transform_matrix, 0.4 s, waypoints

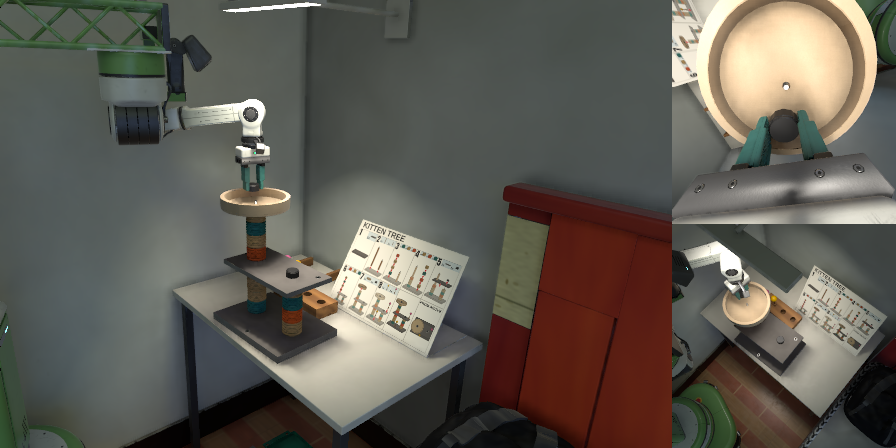R 659 231 1162, 0 1 -100, -98 -20 0, 37. Base. Camera 299 -1257 1541, 38 87 -31, 92 -39 4
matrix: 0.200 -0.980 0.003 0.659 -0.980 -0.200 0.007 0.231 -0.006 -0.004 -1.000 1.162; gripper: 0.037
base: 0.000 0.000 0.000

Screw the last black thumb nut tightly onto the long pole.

matrix: 0.241 -0.970 0.003 0.651 -0.970 -0.241 -0.002 0.212 0.002 -0.002 -1.000 1.154; gripper: 0.029
